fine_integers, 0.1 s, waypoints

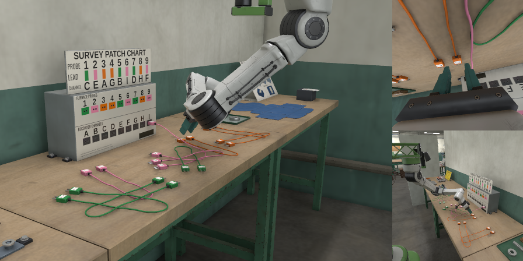R 823 -137 59, 56 -11 -82, 19 98 0, 34. Base. Camera -16 1195 449, 50 -83 -24, -86 -52 2
82337,-13706,5935,2367,25210,-774,3374,0,0,0

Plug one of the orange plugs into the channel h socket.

84265,-14005,3850,2292,25211,-744,3374,56,20,8
